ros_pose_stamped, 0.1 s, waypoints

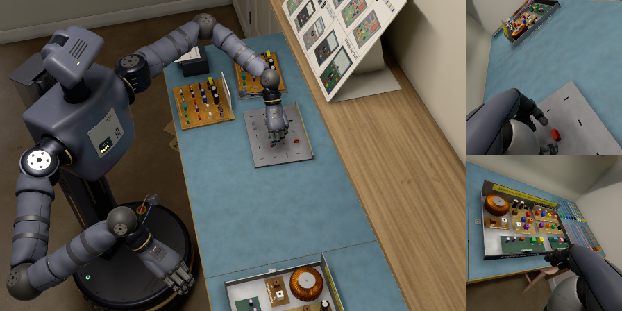R 544 -277 224, 0 0 -100, 100 0 0, 96, tips 15 -12 123, 21 106 124, 4 106 125, -13 107 122, -28 104 102. L 495 403 46, 0 -1 -100, -64 77 -1, 16, tips 15 -25 125, 15 -68 125, 6 -44 74, -10 -41 66, -22 -39 59. Base. Camera 1069 -729 1486, -35 53 -77, 87 50 -6
right_pose: {position: {x: 0.5442, y: -0.2771, z: 0.2243}, orientation: {x: -0.707, y: -0.707, z: 0.000, w: 0.000}}
right_gripper: {position: 0.0960}
right_thumb: {thumb_x: 0.0150, thumb_y: -0.0120, thumb_z: 0.1231}
right_index: {index_x: 0.0211, index_y: 0.1056, index_z: 0.1242}
right_middle: {middle_x: 0.0040, middle_y: 0.1063, middle_z: 0.1253}
right_ring: {ring_x: -0.0125, ring_y: 0.1067, ring_z: 0.1216}
right_little: {little_x: -0.0282, little_y: 0.1044, little_z: 0.1022}
left_pose: {position: {x: 0.4946, y: 0.4035, z: 0.0456}, orientation: {x: -0.339, y: 0.941, z: -0.005, w: 0.000}}
left_gripper: {position: 0.0158}
left_thumb: {thumb_x: 0.0148, thumb_y: -0.0250, thumb_z: 0.1246}
left_index: {index_x: 0.0149, index_y: -0.0679, index_z: 0.1251}
left_middle: {middle_x: 0.0061, middle_y: -0.0436, middle_z: 0.0745}
left_ring: {ring_x: -0.0096, ring_y: -0.0407, ring_z: 0.0658}
left_little: {little_x: -0.0217, little_y: -0.0395, little_z: 0.0595}
base: {forward: 0.0000, left: 0.0000, turn_left: 0.000}

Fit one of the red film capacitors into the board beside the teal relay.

right_pose: {position: {x: 0.5433, y: -0.2780, z: 0.2243}, orientation: {x: -0.707, y: -0.707, z: 0.000, w: 0.000}}
left_pose: {position: {x: 0.4929, y: 0.4025, z: 0.0296}, orientation: {x: -0.340, y: 0.941, z: -0.005, w: 0.001}}
left_gripper: {position: 0.0160}
left_thumb: {thumb_x: 0.0143, thumb_y: -0.0252, thumb_z: 0.1247}
left_index: {index_x: 0.0150, index_y: -0.0684, index_z: 0.1256}
left_middle: {middle_x: 0.0060, middle_y: -0.0436, middle_z: 0.0746}
left_ring: {ring_x: -0.0097, ring_y: -0.0408, ring_z: 0.0651}
left_little: {little_x: -0.0215, little_y: -0.0395, little_z: 0.0589}
base: {forward: 0.0000, left: 0.0000, turn_left: -0.001}
